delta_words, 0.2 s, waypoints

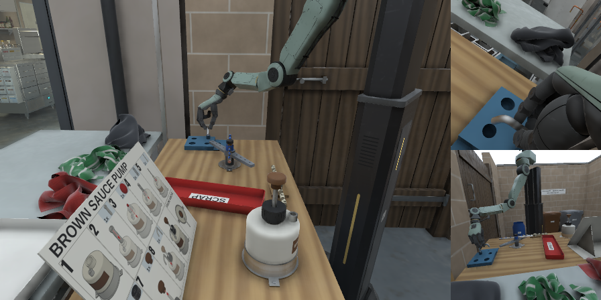R -87 430 1379, 1 99 -16, -100 0 -5, 7, tips 20 43 148, 31 69 150, 8 68 150, -13 48 73. Base. Camera 531, 0 38 93, 100 -1 0

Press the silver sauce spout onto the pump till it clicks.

R right 1 up 18 near 1 tipaway 0 close 7t501514495i499493498m500492496r500500498 B500500500
